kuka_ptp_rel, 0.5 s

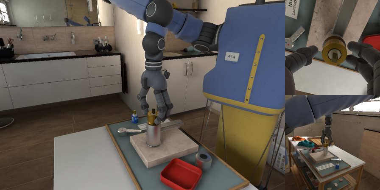R joints 122 37 -117 127 -70 16 93, 605 -157 914, -1 -1 -100, 10 99 -1, 58, tips 0 -41 177, 15 39 178, -15 39 178. Torso joints 565. Camera 1078 259 1231, -66 -66 -35, -70 71 -1

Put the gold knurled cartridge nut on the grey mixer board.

PTP_REL {A1 -0.95, A2 0.14, A3 1.09, A4 0.01, A5 -0.91, A6 -0.13, A7 27.55}
GRIP(57.6)
SET_torso({t1 1.0})
